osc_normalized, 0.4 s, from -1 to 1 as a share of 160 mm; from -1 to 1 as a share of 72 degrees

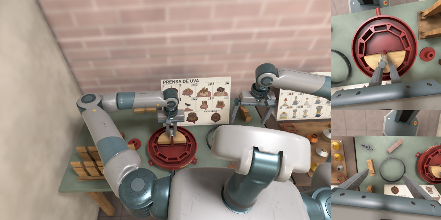R 500 -165 249, 0 0 -100, 0 100 0, 128. L 493 198 117, 0 0 -100, -13 99 0, 21. Base. Camera -113 122 925, 69 12 -71, 12 -99 -5

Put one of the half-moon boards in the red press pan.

[0.000, 0.000, 0.000, 0.000, 0.000, 0.000, -1.00, 0.004, 0.003, -0.068, 0.000, 0.000, 0.000, 1.00, 0.000, 0.000, 0.000]
